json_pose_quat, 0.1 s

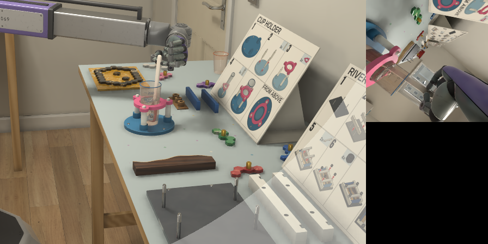R 734 -285 189, -69 -72 -2, 72 -69 0, 0, tips 17 37 104, 19 58 104, 7 33 70, -8 29 64, -17 31 56. Base. Camera 817 -1889 659, 0 93 -37, 100 2 4
{"arm": {"position": [0.734, -0.285, 0.189], "rotation": [0.275, 0.656, 0.281, -0.645], "gripper": 0.000, "thumb": [0.017, 0.037, 0.104], "index": [0.019, 0.058, 0.104], "middle": [0.007, 0.033, 0.070], "ring": [-0.008, 0.029, 0.064], "little": [-0.017, 0.031, 0.056]}, "base": [0.000, 0.000, 0.000]}

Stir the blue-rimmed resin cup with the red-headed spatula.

{"arm": {"position": [0.716, -0.272, 0.189], "rotation": [0.276, 0.656, 0.281, -0.644], "thumb": [0.018, 0.039, 0.100], "index": [0.021, 0.052, 0.101], "ring": [-0.008, 0.029, 0.062], "little": [-0.017, 0.031, 0.057]}}
